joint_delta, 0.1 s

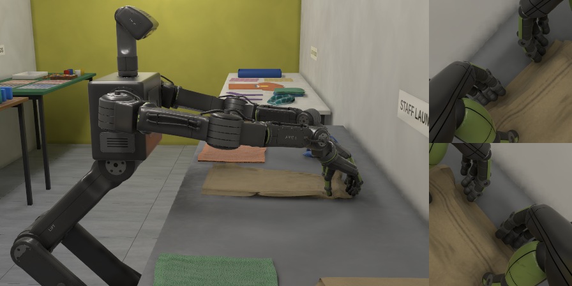R joints 85 19 -97 54 88 -39 18, 685 -70 19, 0 15 -99, 93 37 6, 51, tips 14 13 124, 21 79 126, 4 78 126, -13 78 121, -28 78 109. L joints 75 12 -71 48 66 -50 14, 695 43 19, 1 -13 -99, -93 37 -6, 51, tips 14 -12 124, 21 -78 125, 4 -78 126, -12 -78 121, -28 -80 109. Torso joints 327. Base. Camera 435 -1586 539, -9 97 -24, 100 9 -1

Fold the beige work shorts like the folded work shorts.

R497507495514490509513491t501505500i500494500m500494500r500495500l500495500 L493508497517492504512492t501495500i500505500m500505500r499505500l500504500 B500500500
